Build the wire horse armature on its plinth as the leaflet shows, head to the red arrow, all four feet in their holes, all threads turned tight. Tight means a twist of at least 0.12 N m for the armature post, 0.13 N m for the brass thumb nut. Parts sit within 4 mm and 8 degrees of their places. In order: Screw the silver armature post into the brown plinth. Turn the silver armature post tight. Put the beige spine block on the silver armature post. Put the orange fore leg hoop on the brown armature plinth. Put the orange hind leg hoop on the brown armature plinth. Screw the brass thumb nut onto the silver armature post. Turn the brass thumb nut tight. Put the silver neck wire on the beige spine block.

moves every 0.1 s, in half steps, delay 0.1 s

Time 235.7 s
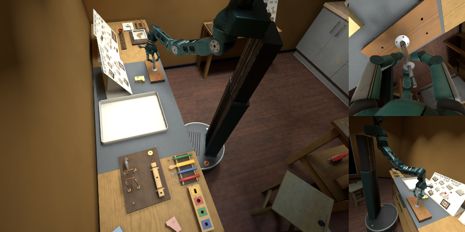C555 R472733553514598516563479575022t500481653i517510652m483510652e519672507

R502500499497390500500
R502498499499388498500
R503498500500388500500
R503500500500388500500
R502498499499388498500
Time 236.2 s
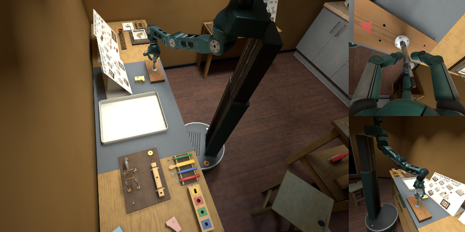C555 R472733554493598519465479591022t500481653i517510652m483510652e514662510

R502498499499388498500
R500500500499388498500
R501500502499390498500
R500500503500388500500
R498500501500388500500
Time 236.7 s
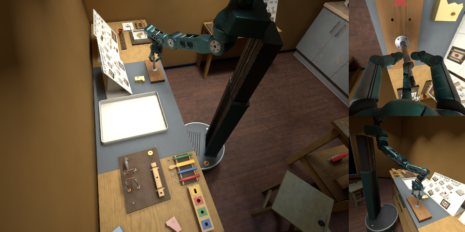C555 R472733554481598503403480514022t500481653i517510652m483510652e512661509

R498500501500388500500
R498500501500388500500
R498502501500388500500
R498500501500388500500
R497500500500390500500t500503500i498499500m502499500
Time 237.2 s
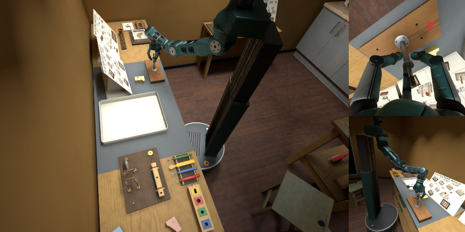C555 R472733554488598483442480421022t500481653i517510652m483510652e515672504

R499500498500390500500t500505500i497498500m504498500
R500500500500392500500t500505500
R500500500501412502500t500500499i496498500m504498500
R499500498501438502500t500499499i496498500m504498500
R499502498500468500500i501500500m504498500
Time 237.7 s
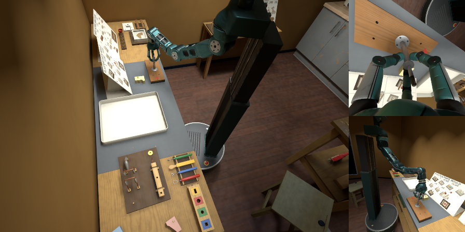C555 R472733554507598481528480406015t500484653i513508652m487508652e519678501

R500502500500494500500t500503499i498499498m502499498
R501502502500522500500t500507498i493496496m506497496
R501500502500548500500t500508498m507496496
R502500499500578500500t500506498m507496496
R503500498500602500500
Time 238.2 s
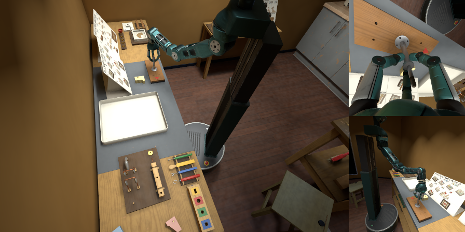C555 R472733554503598480512480403012t500485652i513507652m488507652e519678501

R503500498500610500500t500506497i493496496m507496496
R503500498500610500500t500507497i492496496m508495496
R503500498502612499500t500508496i491495495m509495495
R502500496502612499500i490495495m510494494
R502500496500612500500t500508496i490495495
